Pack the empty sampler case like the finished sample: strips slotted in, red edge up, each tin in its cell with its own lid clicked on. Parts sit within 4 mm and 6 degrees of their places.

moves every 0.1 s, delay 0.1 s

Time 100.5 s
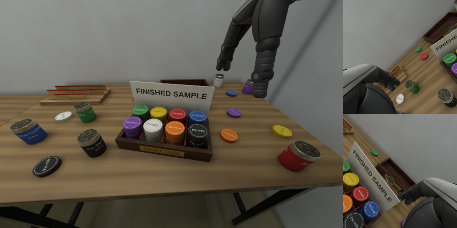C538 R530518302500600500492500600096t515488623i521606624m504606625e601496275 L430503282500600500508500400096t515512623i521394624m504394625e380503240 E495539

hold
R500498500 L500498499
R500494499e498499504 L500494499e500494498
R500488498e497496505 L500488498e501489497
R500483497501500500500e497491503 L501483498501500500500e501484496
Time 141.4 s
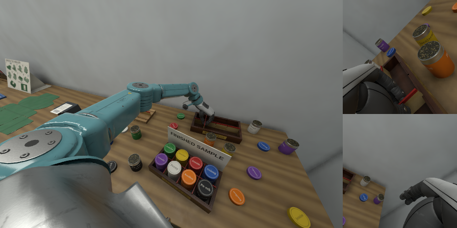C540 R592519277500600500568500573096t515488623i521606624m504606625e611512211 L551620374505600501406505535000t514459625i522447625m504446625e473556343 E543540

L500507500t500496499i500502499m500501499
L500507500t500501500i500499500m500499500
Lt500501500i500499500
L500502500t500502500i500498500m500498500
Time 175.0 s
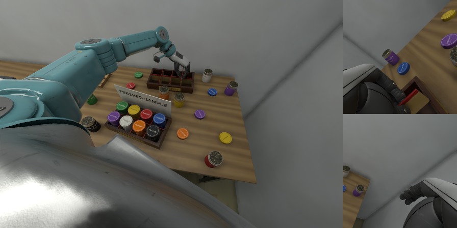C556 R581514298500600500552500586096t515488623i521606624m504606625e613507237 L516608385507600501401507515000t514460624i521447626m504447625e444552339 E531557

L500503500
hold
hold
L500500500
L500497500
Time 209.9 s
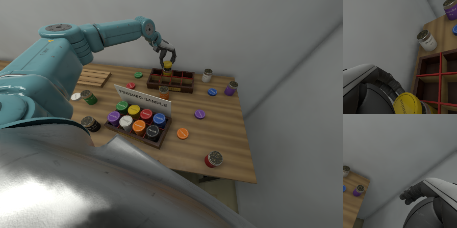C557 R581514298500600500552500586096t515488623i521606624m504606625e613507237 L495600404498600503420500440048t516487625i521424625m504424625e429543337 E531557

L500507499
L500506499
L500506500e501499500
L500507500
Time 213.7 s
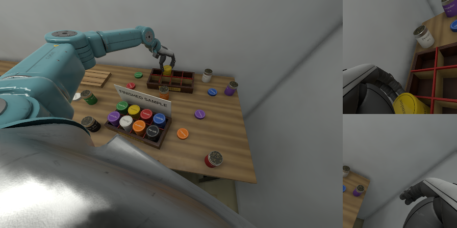C557 R581514298500600500552500586096t515488623i521606624m504606625e613507237 L495607404501600501420502440047t515487624i522425625m504425625e429546337 E531557

Lt500501500i500499500m500498500
Lt500502500i500498500m500498500
Lt500504500i500494500m500494500
Lt500506500i499489500m500491500
Lt500503500i499492500
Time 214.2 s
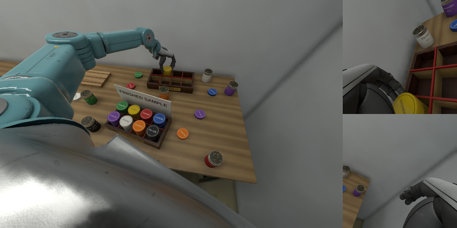C557 R581514298500600500552500585096t515488623i521606624m504606625e613507237 L495607404501600501420502440054t515491624i522422625m504421625e429547337 E531557

hold
Lt500499500
hold
L501495499t500501500i500498500m500498500
L501484497500501500500
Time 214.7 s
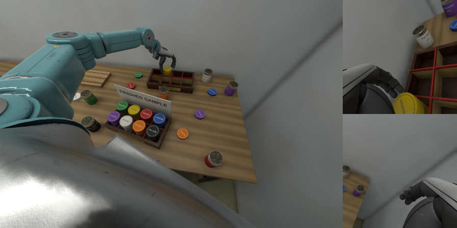C557 R581514298500600500552500585096t515488623i521606624m504606625e613507237 L495607404501600501420502440064t515493624i521414625m504414625e429546337 E531557

L505480486500504500500
L512487467500510500500e485490496
L517496452500514500500e483492495
L519500447500516500500
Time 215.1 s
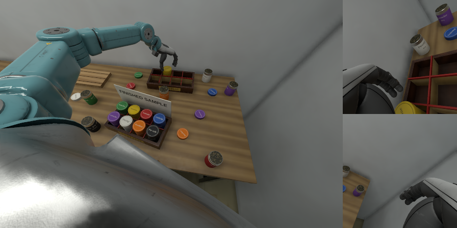C557 R581514298500600500552500586096t515488623i521606624m504606625e613507237 L499601395501600502415502448067t515494624i521412625m504412625e423543335 E531557

L519500446500516500500
L519501446499516501500
L519501446499516501500
L520501446499516500500
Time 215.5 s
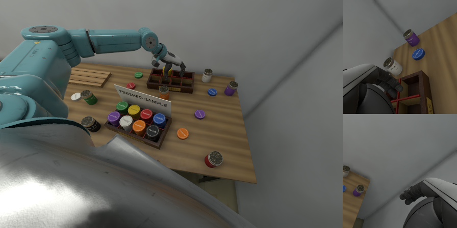C557 R581514298500600500552500586096t515488623i521606624m504606625e613507237 L506601375501600502406502466067t515494624i521412625m504412625e420542334 E531557

L520500446499516500500
L519500446499516500500e507498503
L519500446499516500500
L520500446500516500500
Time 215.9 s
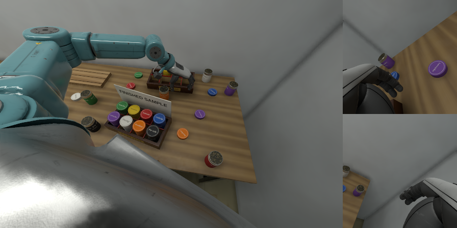C557 R581514298500600500552500585096t515488623i521606624m504606625e613507237 L514602353501600501401501488067t515494624i521412625m504412625e421543334 E531557

L520501446499516500500
L520501447499516500500
L519500447499516500500
L519500446500516500500e528501507
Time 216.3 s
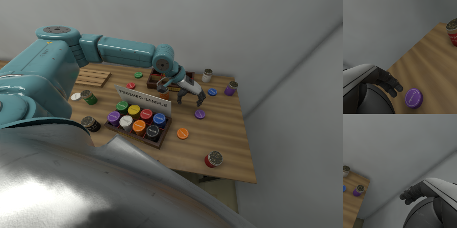C557 R581514298500600500552500585096t515488623i521606624m504606625e613507237 L523602328501600501401501514067t515494624i521412625m504412625e430544337 E531557

L519500446500515500500
L520500446500515500500
L519501446499516501500
L520500447499516500500
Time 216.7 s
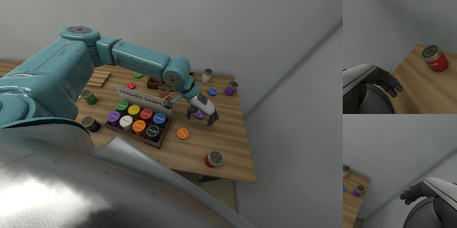C557 R581514298500600500552500585096t515488623i521606624m504606625e613507237 L532602305500600501407500536067t515494624i521412625m504412625e445545340 E531557

L519500448500516500500
L518500448500515500500e547502496
L516500455500513500500e542501494
L513500466500510500500e533501494
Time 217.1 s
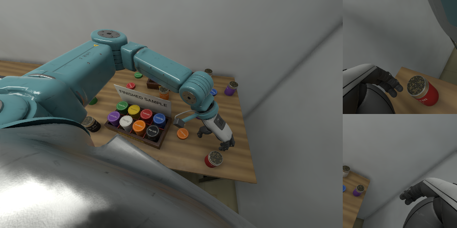C557 R581514298500600500552500585096t515488623i521606624m504606625e613507237 L538602286500600501416500554067t515494624i521412625m504412625e459547339 E531557

L508500479499506500500
L503500491
hold
hold
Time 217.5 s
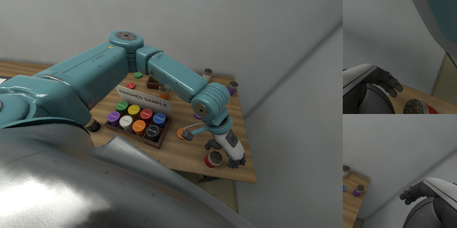C557 R581514298500600500552500585096t515488623i521606624m504606625e613507237 L542602276500600500422500562067t515494624i521412625m504412625e469547337 E531557

hold
L500504500
L500508500
L500510500
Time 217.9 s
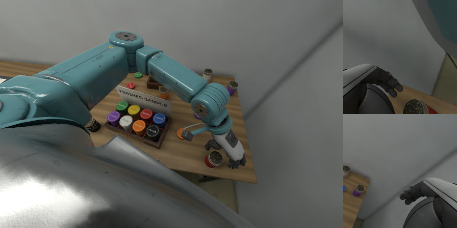C557 R581514298500600500552500586096t515488623i521606624m504606625e613507237 L542603276500600500421500562067t515494624i521412625m504412625e469548337 E531557

L500510500
L500509500
L500509500
L500510500
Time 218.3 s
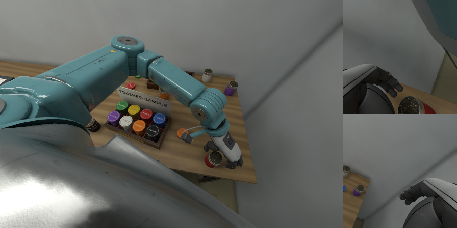C557 R581514298500600500552500586096t515488623i521606624m504606625e613507237 L542606276500600500421500562067t515494624i521412625m504412625e468550337 E531557

L500510500t500497500i500502500m500503500
L500509501t500492500i500508500m500508500
L500508500t500488500i500512500m500511500
L500506500t500496500i500502500m500501500
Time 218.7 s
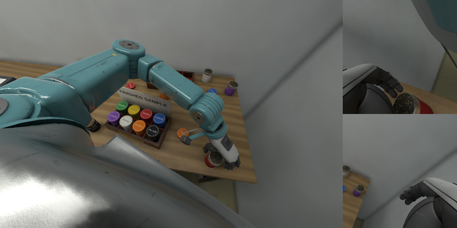C557 R581514298500600500552500585096t515488623i521606624m504606625e613507237 L542611276500600500422500562057t515490624i521417626m504417625e468553336 E531557

Li500501500m500501500
Lt500497500i500503500m500503500
Lt500495500i500505500m501503500
Lt501488499i500509499m501504500
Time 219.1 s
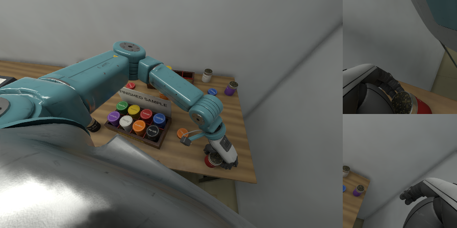C557 R581514298500600500552500585096t515488623i521606624m504606625e613507237 L542612276500600500422500562051t515486624i521420626m504420625e468554336 E531557

L500499500t501484497i500511498m500505499
L500494500
L500488500t501485497i499512498m500506499
L500485500t501487498i499510499
